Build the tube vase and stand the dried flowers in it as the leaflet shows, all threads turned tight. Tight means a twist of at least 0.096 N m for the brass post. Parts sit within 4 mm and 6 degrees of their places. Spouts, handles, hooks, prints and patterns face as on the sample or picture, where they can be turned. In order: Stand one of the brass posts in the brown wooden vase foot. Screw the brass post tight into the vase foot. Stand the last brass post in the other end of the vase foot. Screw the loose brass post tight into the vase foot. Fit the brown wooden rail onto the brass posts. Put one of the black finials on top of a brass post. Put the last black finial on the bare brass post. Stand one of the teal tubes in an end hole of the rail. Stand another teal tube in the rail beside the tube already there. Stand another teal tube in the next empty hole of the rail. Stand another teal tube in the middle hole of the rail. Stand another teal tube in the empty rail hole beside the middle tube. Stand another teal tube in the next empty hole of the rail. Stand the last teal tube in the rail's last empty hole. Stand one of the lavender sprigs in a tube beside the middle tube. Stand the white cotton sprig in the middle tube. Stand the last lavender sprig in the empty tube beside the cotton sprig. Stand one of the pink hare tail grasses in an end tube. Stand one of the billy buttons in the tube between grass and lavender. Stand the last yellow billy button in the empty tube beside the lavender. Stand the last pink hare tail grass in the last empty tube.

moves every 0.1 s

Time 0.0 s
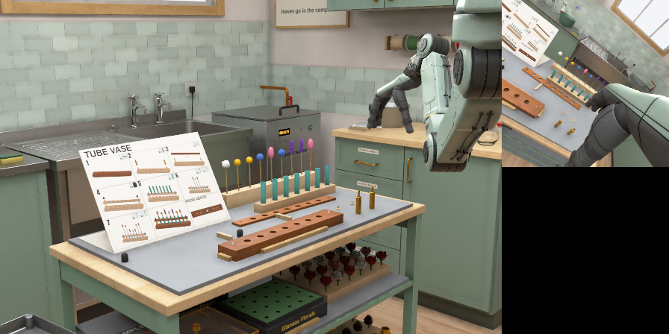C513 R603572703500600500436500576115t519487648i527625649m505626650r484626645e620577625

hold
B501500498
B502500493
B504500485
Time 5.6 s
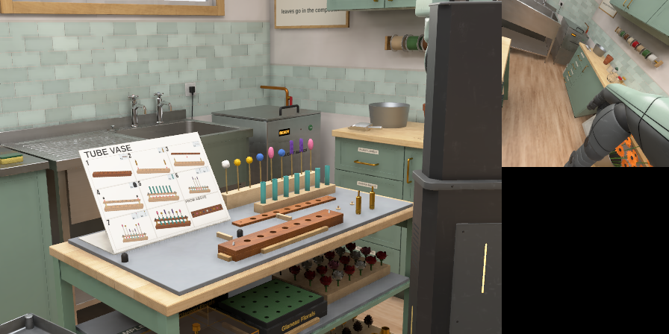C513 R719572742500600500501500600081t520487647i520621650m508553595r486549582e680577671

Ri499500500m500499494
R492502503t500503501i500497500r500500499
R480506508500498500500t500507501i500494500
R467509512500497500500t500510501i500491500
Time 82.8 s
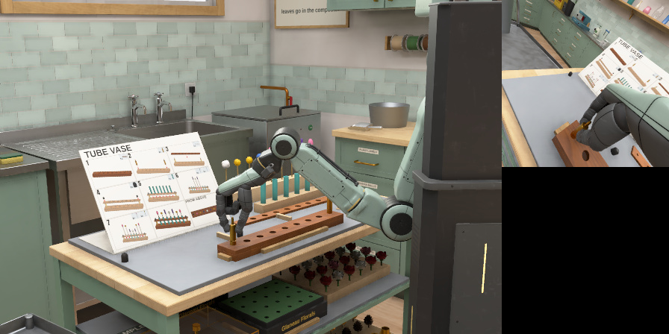C513 R485625630493600498407494536003t519540649i523570651m508554584r486551575e590617617

Rt502499500i498503500
Rt502496500i499506500
R500500499t499496500
Rt494498500i505502500
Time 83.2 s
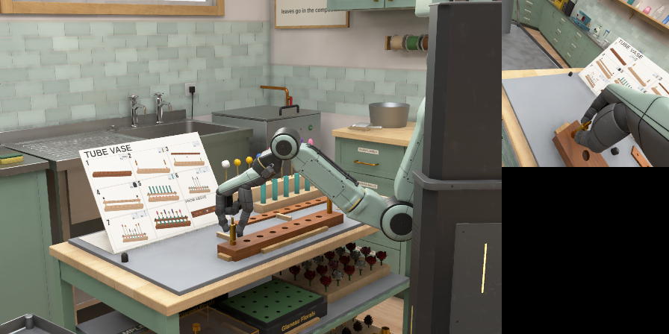C513 R485625630493600498407494536008t521537649i521574650m508554584r486551575e590617617

Rt488503500i511498500
Rt486507499i513494499
Rt490508499i509493499
Rt499509499i502491498
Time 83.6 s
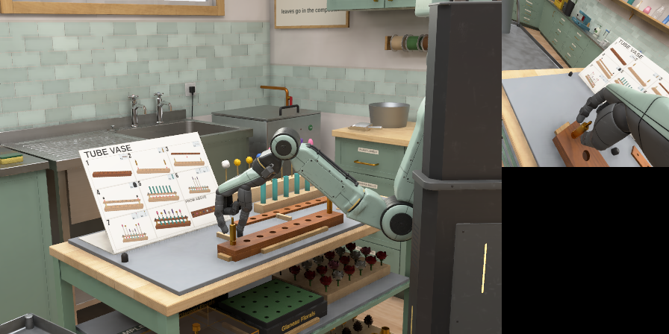C513 R485625630493600498407494536001t506542649i535570650m508554584r486551575e590617617

Rt508511499i496488497
Rt511513498i493487496
Rt512508499i495492498
hold
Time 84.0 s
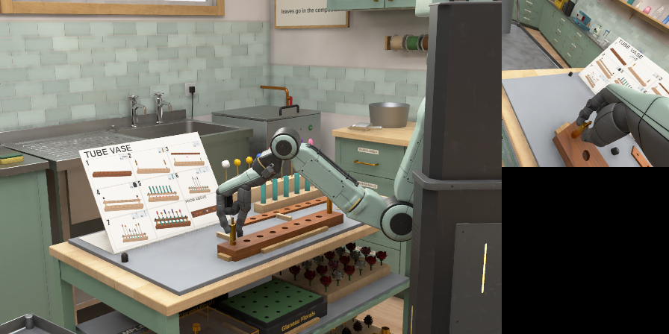C513 R485625630493600498407494536000t508545649i531565650m508554584r486551575e590617617

Rt512508498i496492497
Rt512509497
Rt513510497i495491496
Rt513512496i496490495
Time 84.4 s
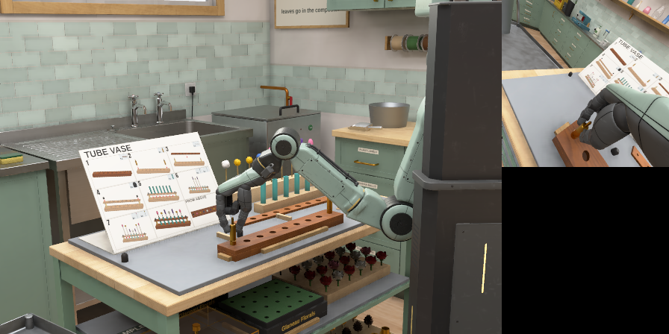C513 R485625630493600498407494536000t512542649i528567650m508554584r486551575e590617617

Rt513513496i496489495
hold
Rt509515495i499487496
Rt503500499i498502500
